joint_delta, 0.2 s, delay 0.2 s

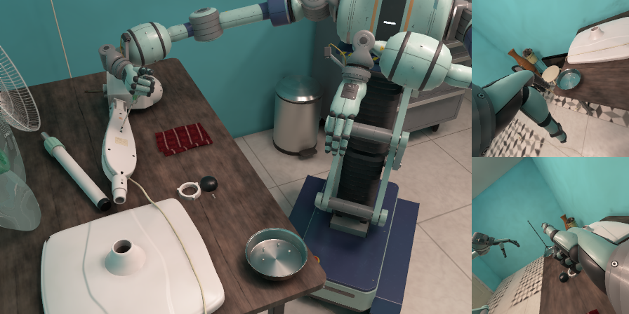R joints 48 69 -41 35 -25 104 151, 455 -550 232, -20 93 -31, 95 27 18, 0, tips 68 94 80, 22 39 60, 5 37 57, -12 34 50. L joints 92 14 -81 107 56 -99 87, 517 -42 253, 0 0 -100, -100 0 0, 96, tips 15 12 123, 21 -106 124, 4 -106 125, -13 -107 122. Torso joints 347. Camera 1496 97 982, -71 -29 -64, -38 93 0

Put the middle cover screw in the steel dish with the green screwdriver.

R500501500501500499500500t497502500i500505497m500506495r499505496
